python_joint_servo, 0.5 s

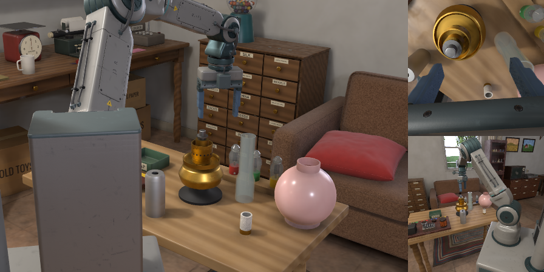R joints 9 35 -44 84 25 71 122, 495 -338 1027, 0 1 -100, 4 -100 -1, 85. Torso joints 483. Base. Camera -781 -8 1460, 91 -21 -36, -21 -98 3
arm.servo_j([0.159, 0.604, -0.770, 1.470, 0.437, 1.248, 2.124])
arm.gripper.move(0.085)
torso.move(0.483)
base.move(0.000, 0.000, 0.000)

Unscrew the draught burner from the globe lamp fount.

arm.servo_j([0.005, 0.668, -0.906, 1.545, 0.552, 1.208, 2.781])
